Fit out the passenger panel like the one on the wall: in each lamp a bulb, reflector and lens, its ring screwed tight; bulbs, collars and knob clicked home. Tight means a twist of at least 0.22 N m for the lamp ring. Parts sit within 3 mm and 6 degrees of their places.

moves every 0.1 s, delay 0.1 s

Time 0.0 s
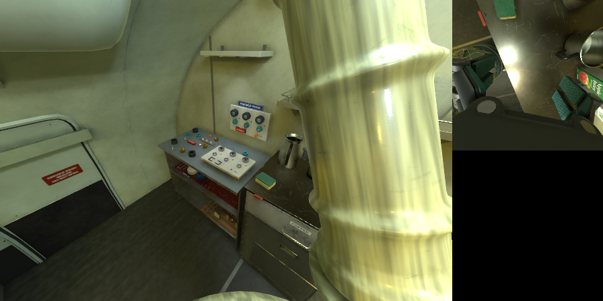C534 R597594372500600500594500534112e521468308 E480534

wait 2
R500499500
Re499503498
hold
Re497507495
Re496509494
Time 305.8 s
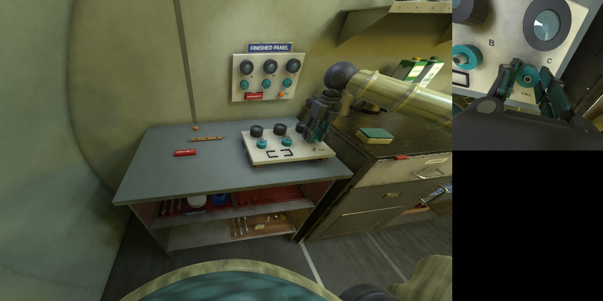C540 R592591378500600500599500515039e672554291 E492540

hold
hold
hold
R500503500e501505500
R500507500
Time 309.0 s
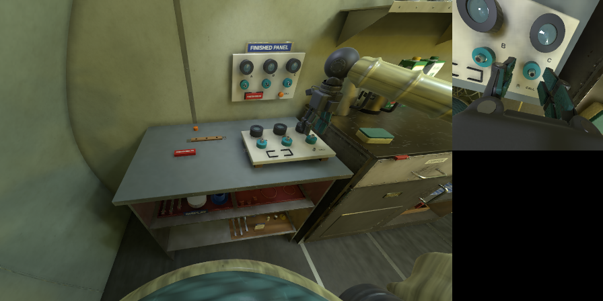C540 R587579379500600500599500515054e668548297 E492540

R463487509e482483524
R456491510e478482528
R451494511
R448497512
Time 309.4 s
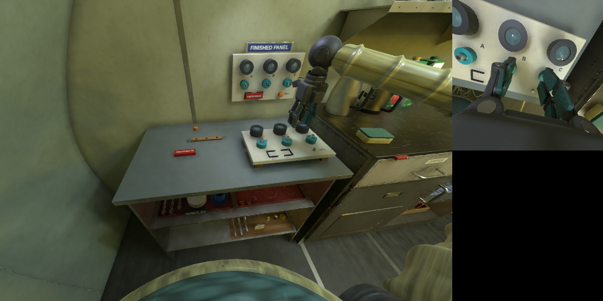C540 R573574383500600500599500515054e661542305 E492540

R446500513
R445502513e467484532
R446504513e466488532
R446506513e464489531
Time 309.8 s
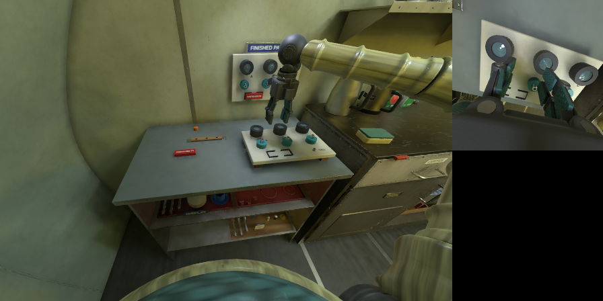C540 R550574388501600499599499515054e647533319 E492540

R446507513e462489530
R446509512e461491529
R446509512e460492528
R447510513e458494527
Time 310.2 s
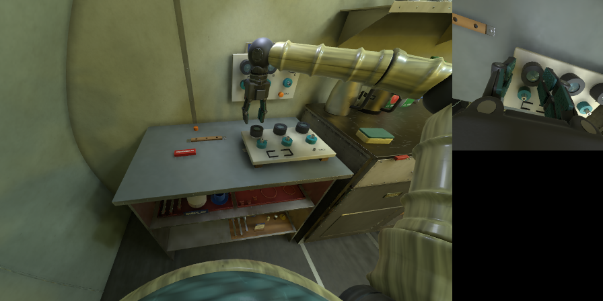C540 R527577394501600499599499515054e630528333 E492540

R447511513e457496526
R447512513e456498524
R446512513e455499523
R447511513e454501522
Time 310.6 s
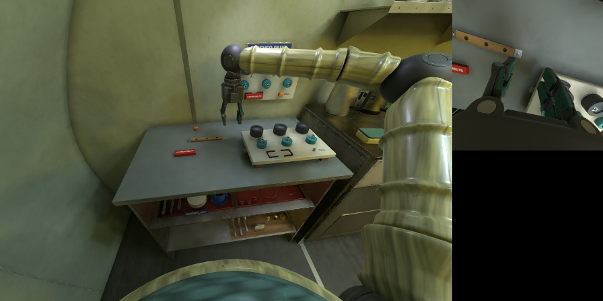C540 R501583400501600499599500515054e606525347 E492540

R447511513e453502520
R447512513e452504518
R448512512e453505516
R453511511e457505513
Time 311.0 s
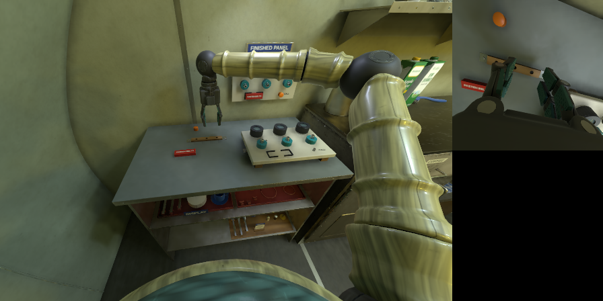C540 R478588405501600499599500515054e584527355 E492540

R461509510e463505510
R472506508e474504506
R482503505501500501500
R492502502
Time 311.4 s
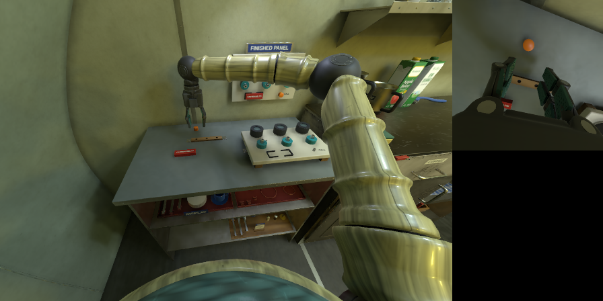C540 R463591409500600499599500515054e572529358 E492540

hold
hold
R500499500
hold
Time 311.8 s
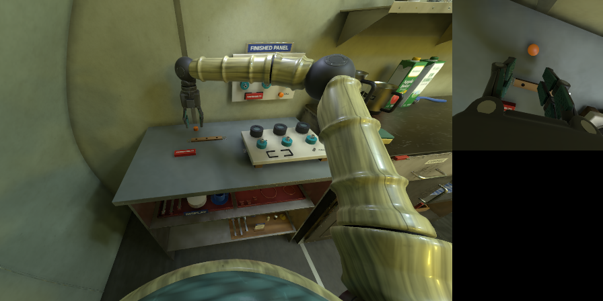C540 R462592409500600500599500515054e571529358 E492540

hold
hold
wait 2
R499504505500500500484
R499509510
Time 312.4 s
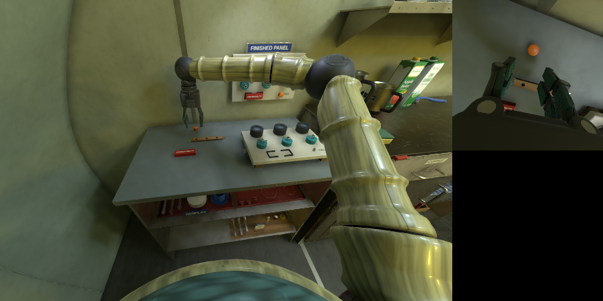C540 R462592410500600500599500515052e571529359 E492540

R498515516
R497517520e490514506
R497516518e490513506
R498515514e493511505
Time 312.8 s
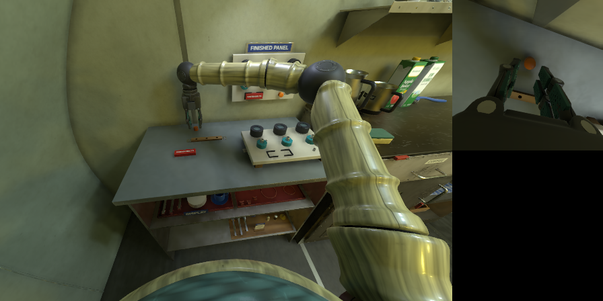C540 R461599417500600499599500515038e567534360 E492540

R499512507e497508503
R499511502
R500507500
R500503500
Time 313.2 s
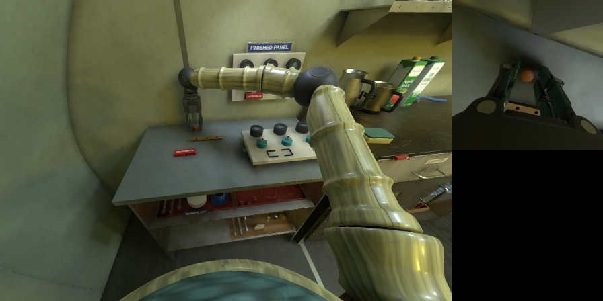C540 R460603419500600500599500515038e566536361 E492540

hold
R500500500500500500474
hold
hold
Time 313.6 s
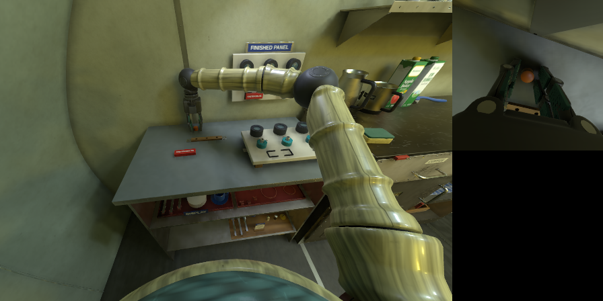C540 R461603419500600500599500515021e566536362 E492540

hold
hold
hold
R500493498500500500490
R500486497
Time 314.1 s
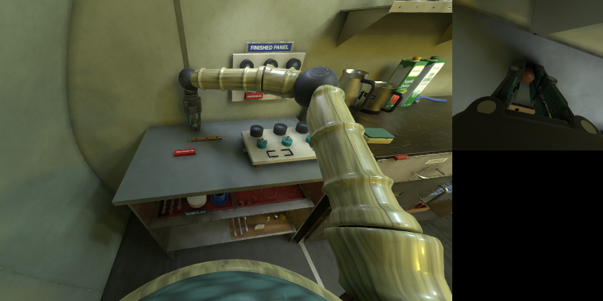C540 R461603419500600500599500515020e566536361 E492540

R502481493
R505479488e510490496
R511476484e516488494
R516475483e520486492
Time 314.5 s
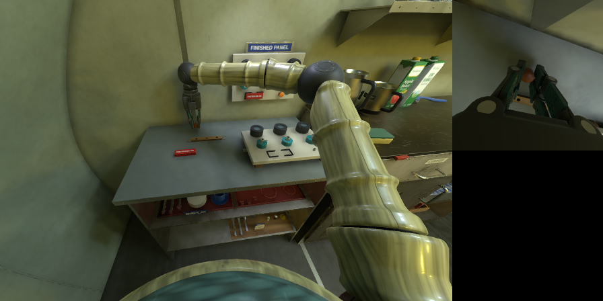C540 R462597416500600500599500515020e568532360 E492540

R517477486e520488492
R518481491e519491493
R521485497e519494494
R525485501e520494493
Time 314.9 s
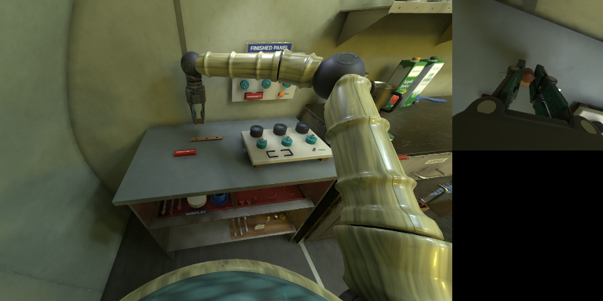C540 R470586410500600500599500515020e579527356 E492540

R525487501e520495493
R525489498e521496493
R527491493e526496491
R532491488e532497489
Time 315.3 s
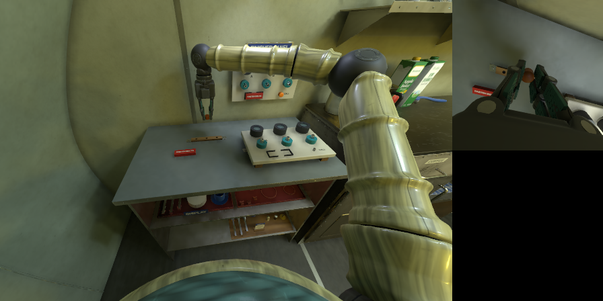C540 R481581410500600500599500515020e589525352 E492540

R539492483e539498486
R544493480e544498482
R547494479e546500479
R548495479e546503478
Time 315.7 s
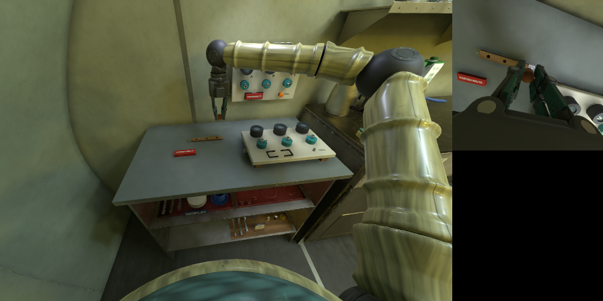C540 R498578403499600501599501515020e608524345 E492540

R549497479e545505477
R549498478e545506475
R548499478e543508474
R548500479e542510473
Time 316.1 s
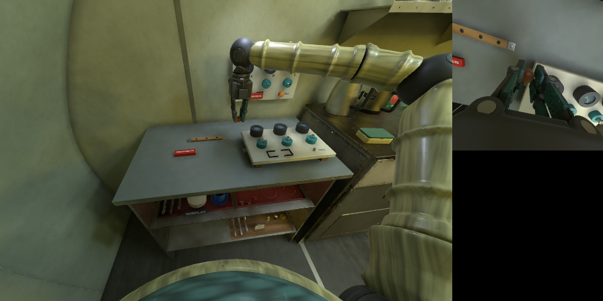C540 R519577394499600501599501515020e628527334 E492540

R548500479e541511472
R548501479e540513470
R548501478e539516469
R548502478
